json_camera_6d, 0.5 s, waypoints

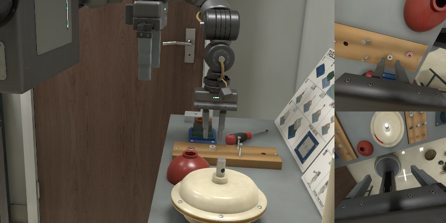R -33 -83 800, -4 96 29, -11 28 -95, 110. L 122 60 1143, -4 96 29, -100 -6 5, 27. Base. Camera 444, 4 -96 -29
{"right": {"position": [-0.033, -0.083, 0.800], "rotation": [0.993, 0.067, -0.092, -0.108, 0.280, -0.954], "gripper": 0.110}, "left": {"position": [0.122, 0.060, 1.143], "rotation": [-0.068, 0.284, -0.956, -0.997, -0.058, 0.054], "gripper": 0.027}, "base": [0.000, 0.000, 0.000]}

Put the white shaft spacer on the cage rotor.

{"right": {"position": [-0.033, -0.083, 0.801], "rotation": [0.993, 0.067, -0.093, -0.108, 0.280, -0.954], "gripper": 0.110}, "left": {"position": [0.121, 0.085, 1.149], "rotation": [-0.068, 0.283, -0.957, -0.997, -0.055, 0.055], "gripper": 0.027}, "base": [0.000, 0.000, 0.000]}
